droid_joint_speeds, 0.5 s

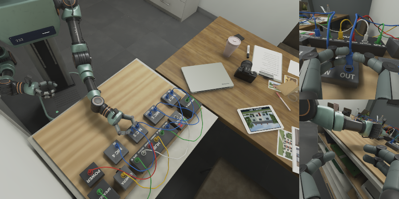R joints -18 -3 129 70 -73 6, 399 -19 91, 40 90 -16, 88 -33 33, 55, tips 0 -37 134, 12 35 135, -12 36 135. L joints 39 -10 51 95 33 -11, 817 241 73, 90 43 -12, 43 -90 1, 7, tips 0 15 129, 12 -7 130, -12 -12 130. Torso joints 556. Base. Camera 1164 44 1006, -42 34 -84, 52 85 8

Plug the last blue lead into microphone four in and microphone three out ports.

[0.00, 0.00, 0.00, 0.00, 0.00, 0.00, 0.56, 0.000, 0.000, 0.000, 0.000, 0.000, 0.000, 0.000, 0.000, 0.000, -0.02, 0.03, -0.02, -0.01, -0.09, 0.04, 1.00, 0.000, 0.000, 0.000, 0.000, 0.000, 0.000, 0.000, 0.000, 0.000, 0.000, 0.000, 0.000, 0.000]
